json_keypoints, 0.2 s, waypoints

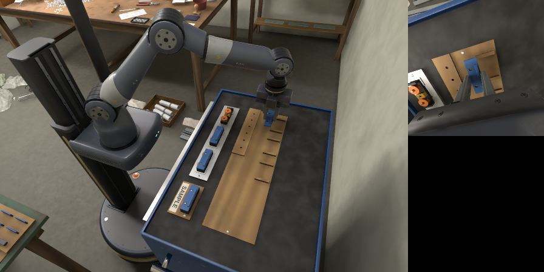R 614 212 41, 0 0 -100, 100 0 0, 25. Base. Camera 679 -470 678, -30 60 -74, 92 38 -7
{"arm": {"points": [613.7, 211.8, 161.0, 591.8, 211.5, 40.9, 636.5, 211.6, 41.1]}, "base": [0.0, 0.0, 0.000]}

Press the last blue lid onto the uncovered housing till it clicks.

{"arm": {"points": [551.7, 204.8, 165.3, 535.2, 204.5, 45.2, 568.9, 204.6, 45.3]}}
